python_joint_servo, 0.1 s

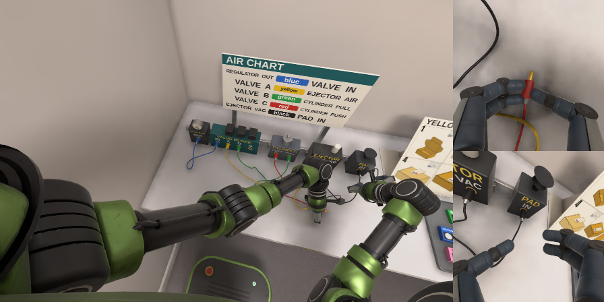R joints 31 2 111 28 -100 34, 541 -420 115, 65 -28 -70, 19 -84 51, 40, tips 0 -29 129, 12 28 131, -12 28 130. L joints -45 37 43 38 -94 30, 439 -285 3, 7 -41 -91, -99 6 -11, 7, tips 0 11 128, 12 -13 131, -12 -14 129. Torso joints 697. Base. Camera 101 14 839, 52 13 -84, 24 -97 0
right.servo_j([0.536, 0.028, 1.930, 0.497, -1.749, 0.589])
right.gripper.move(0.040)
right.move_thumb(0.000, -0.029, 0.129)
right.move_index(0.012, 0.028, 0.131)
right.move_middle(-0.012, 0.028, 0.130)
left.servo_j([-0.793, 0.641, 0.755, 0.657, -1.643, 0.528])
left.gripper.move(0.007)
left.move_thumb(0.000, 0.011, 0.128)
left.move_index(0.012, -0.013, 0.131)
left.move_middle(-0.012, -0.014, 0.129)
torso.move(0.697)
base.move(0.000, 0.000, 0.000)

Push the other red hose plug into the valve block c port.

right.servo_j([0.536, 0.027, 1.932, 0.497, -1.750, 0.589])
right.move_thumb(0.000, -0.030, 0.129)
right.move_middle(-0.012, 0.029, 0.130)
left.servo_j([-0.791, 0.610, 0.831, 0.671, -1.678, 0.551])
left.gripper.move(0.000)
left.move_thumb(0.000, -0.007, 0.114)
left.move_index(0.012, 0.004, 0.119)
left.move_middle(-0.012, 0.002, 0.121)
